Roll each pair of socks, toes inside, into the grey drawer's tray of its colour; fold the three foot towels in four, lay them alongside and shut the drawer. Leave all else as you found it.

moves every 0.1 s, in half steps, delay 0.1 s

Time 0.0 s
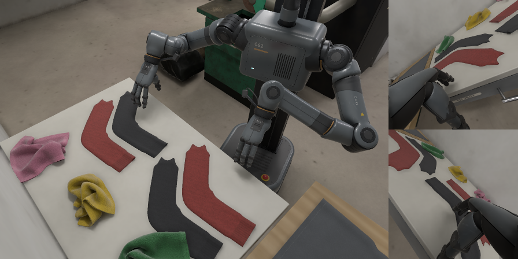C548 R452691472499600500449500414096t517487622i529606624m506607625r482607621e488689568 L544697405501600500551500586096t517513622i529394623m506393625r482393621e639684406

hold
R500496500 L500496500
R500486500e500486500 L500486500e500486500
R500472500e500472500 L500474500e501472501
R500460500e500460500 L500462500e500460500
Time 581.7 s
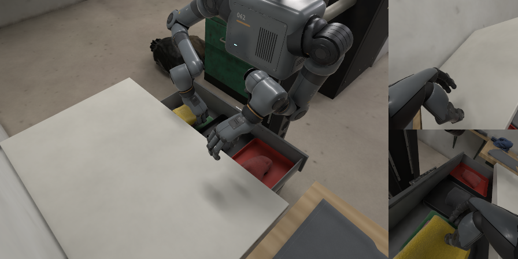C548 R501717469492595529568527431031t517523624i526570625m506571625r485571621e480657558 L520673389491599496592510539051t517487624i527420625m506420625r484420621e593685447

R509486487t500499500i500502500m500501500r500501500
R511482485497498500500t500493500i501507500m500507500r499506500
R512478484494498500500t500498500i500501500m500501500r500501500
R511476483494498500500t500493500i501506500m500507500r499506500
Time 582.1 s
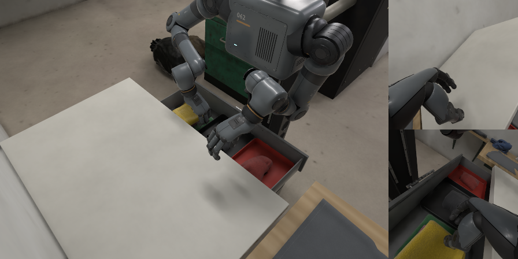C548 R503714466492596528568526431041t517518624i526576625m506576625r485576621e480658556 L520673389491600496592510539051t517487624i527420625m506420625r484420621e593685447

R508476483494500500500t500499500i500501500m500501500r500501500
R506476481493500499500t500495500i500505500m500505500r500505500e510514493
R504476484t500498500i500501500m500501500r500502500e522524494
R502476486497500497500t500497500i500503500m500503500r500503500e539538490
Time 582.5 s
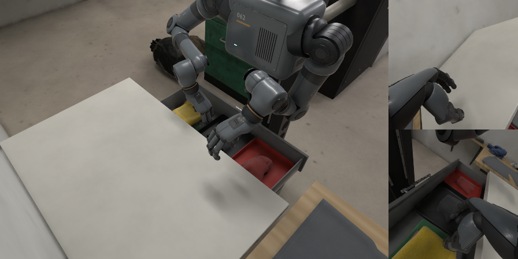C548 R505709462492597523568522431049t517514624i527579625m506580625r484579621e480660554 L520673389491600496592510539051t517487624i527420625m506420625r484420621e593685447

R500474486496500496500e550546487
R498474487496500496500t500498500i500502500m500502500r500502500e549542486
R498474487497500494500e538532483 L500500500
R497478489497500494500e524522484
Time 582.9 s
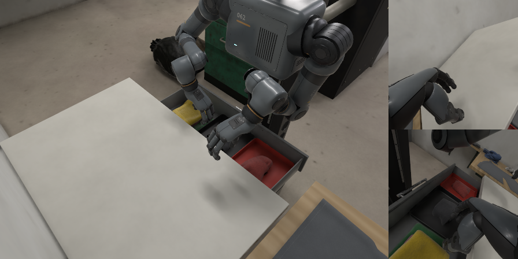C548 R505703459495598520569518430053t517512624i527582625m506582625r484582621e490669552 L520673389491599496592510539051t517487624i527420625m506420625r484420621e593685447

R497482492497500494500e512514487
R498490496
hold
R500500500
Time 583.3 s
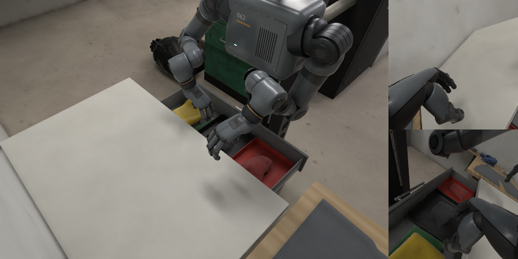C548 R504700458498598519570515430054t516512624i527582625m506582625r484582621e493672549 L520673389491600496592510539051t517487624i527420625m506420625r484420621e593685447

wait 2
B494500500
B483500500
B471500500
B460500501
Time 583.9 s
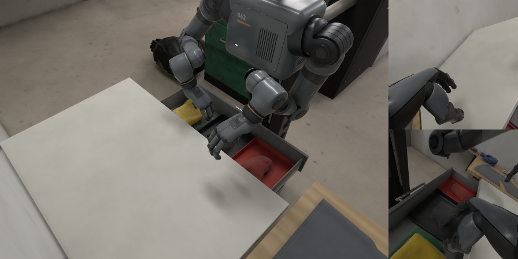C548 R506700459498598519570515430054t516512624i527582625m506582625r484582621e495672551 L521674391491600497592509539051t517487624i527420625m506420625r484420621e595685449

B451500501
B444500501
B438500501
B435500501
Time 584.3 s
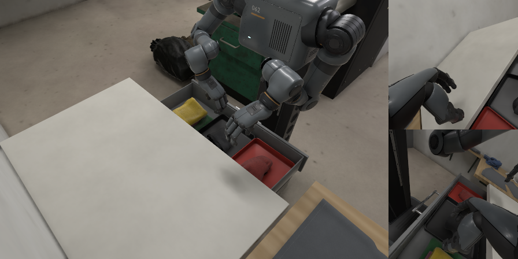C548 R521700473498598519570515430054t516512624i527582625m506582625r484582621e510672565 L537673405491600496592510539051t517487624i527420625m506420625r484420621e610685463

B434500501
B436500501
B440500501
B446500501
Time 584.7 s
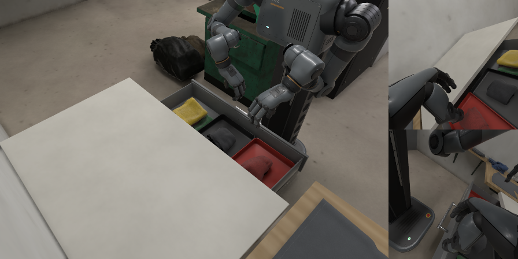C548 R542700493498598518570515430054t516512624i527582625m506582625r484582621e530672584 L558673425491599496592510539051t517487624i527420625m506420625r484420621e630685482

B454500501
B464500501
B475500501
B486500500
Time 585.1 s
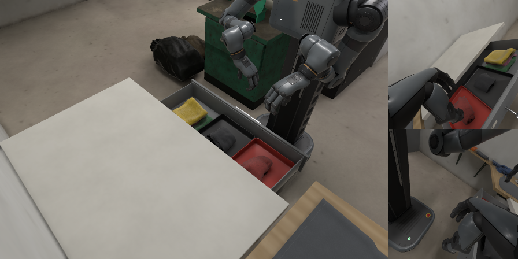C548 R557700507498598518570515430054t516512624i527582625m506582625r484582621e545672598 L573673439491599496591510539051t517487624i527420625m506420625r484420621e646685497

hold
hold
hold
hold
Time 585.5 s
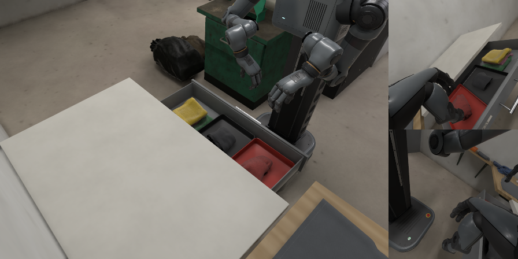C548 R560700509498598519570515430054t516512624i527582625m506582625r484582621e548672600 L575673441491599496591510539051t517487624i527420625m506420625r484420621e648685499

hold
hold
hold
hold
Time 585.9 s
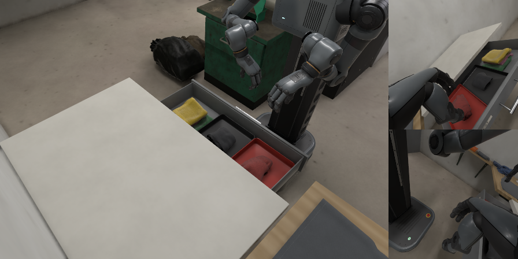C548 R560700509498598519570515430054t516512624i527582625m506582625r484582621e548672600 L575673441491599496591510539051t517487624i527420625m506420625r484420621e648685499

R499500499499504499500m500499500r500499500e524512501
R496502499494510497500t500501500r500498500e550520503
R492504500493516496500t501506500i500497500m500498500e561522505
R490506502493518496500t500502500i500498500m500498500r500498500e564518508
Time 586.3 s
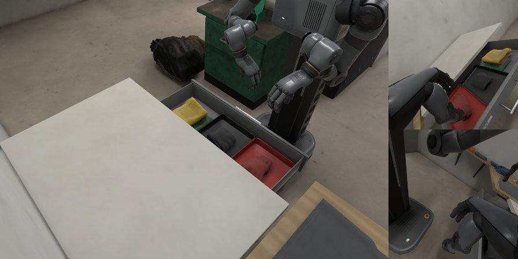C548 R559700509500599517568512427054t516512624i527582625m506582625r484582621e553674601 L575673441491600496591510539051t517487624i527420625m506420625r484420621e648685499

R489508500490522496500t500504500i500498500r500498500e572516505
R487508499490524496500t501511498i500493499m500495499r500496500e584516502
R487508499489526495500t500500499i500499500m500499500e593514494
R487508499487528496500t500507499i500495499m500497499r500496500e597508490
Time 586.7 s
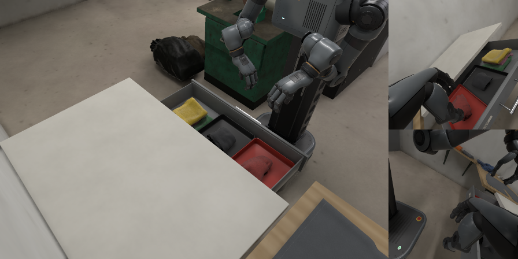C548 R557702509506599509556505417045t517517624i526579625m506579625r485579621e569678602 L575673441491600496591510539051t517487624i527420625m506420625r484420621e648685499

R484510499486530498500t499498501i500499500m500498500r500498500e601504486
R484512499486530498500t500502500i500498500m500499500r500496500e600498482
R484512499483532498500t501509499i500494500m500497500e597490479
R486512500484532499500t500503500i500496500m500496500r500496500e590484480
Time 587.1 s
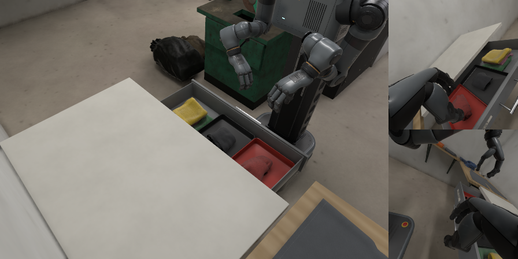C548 R554704508510599497536494407039t517520623i526575624m506576624r485575621e590679599 L575673441491600496591510539051t517487624i527420625m506420625r484420621e648685499

R486512500484530499500i500496500r500497500e576480489
R486512500483530500500t499499501i500497500m500496500r500496500e555476505
R487514499484530502500m500496500e539474523
R490514499484528502500t500504499m500499500r500496500e528472532
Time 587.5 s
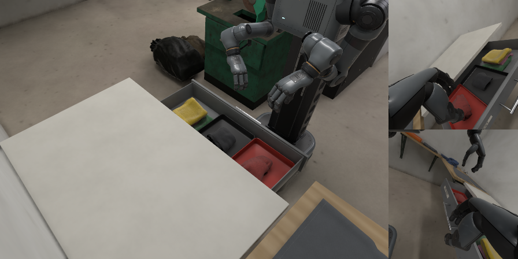C548 R551707508509598482514481403031t517524623i526570624m506572624r485571621e607675597 L575673441491599496591510539051t517487624i527420625m506420625r484420621e648685499

R490514499484526502500t501513497i500494499m500497499e524472533
R492514500483528503500t500504500i500497500m500496500r500497500e525470532
R492516500482530505500i500497501r500498500e528468529
R492518500482530505500t500498502i500498501m500497501r500497500e525468526
